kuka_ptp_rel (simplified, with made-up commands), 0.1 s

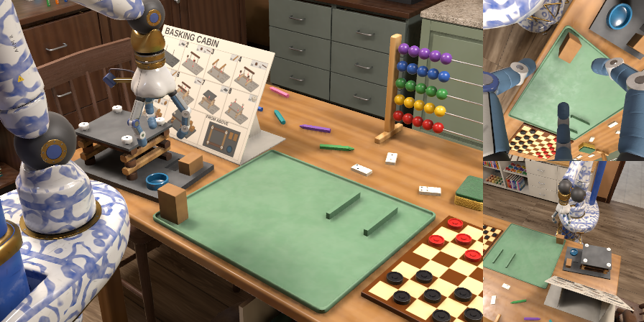R joints 35 -16 5 138 2 58 -17, 268 -115 232, 0 0 -100, 97 -24 0, 76, tips 0 -46 147, 40 23 146, -40 23 146. Torso joints 482. Base. Camera -786 -801 840, 79 37 -48, 41 -91 -4

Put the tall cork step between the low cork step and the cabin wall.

PTP_REL {A1 -0.02, A2 0.12, A3 0.01, A4 -0.01, A5 -0.01, A6 -0.11, A7 0.03}
GRIP(76.1)
SET_torso({t1 -9.1})
